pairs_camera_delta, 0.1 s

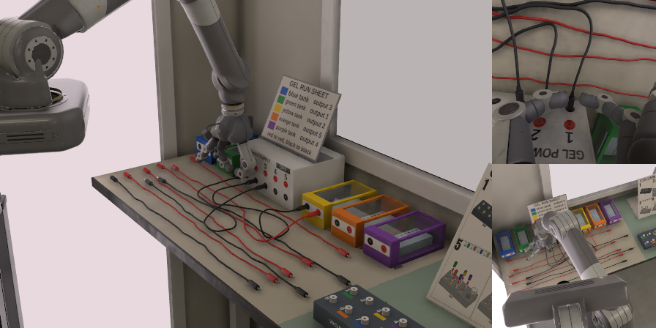R -32 25 2033, 2 92 39, -62 -29 72, 15, tips 0 -21 158, 30 124 157, 0 18 160, -30 122 159. Base. Camera 1590, -1 -93 -36

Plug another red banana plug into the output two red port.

position x=-8 y=-7 z=-2 rotation rx=-0.1 ry=-7.0 rz=-2.7 grip=+1 thumb thumb_x=+0 thumb_y=+0 thumb_z=+0 index index_x=+0 index_y=+1 index_z=+0 middle middle_x=+0 middle_y=+1 middle_z=+1 ring ring_x=+0 ring_y=+4 ring_z=-3
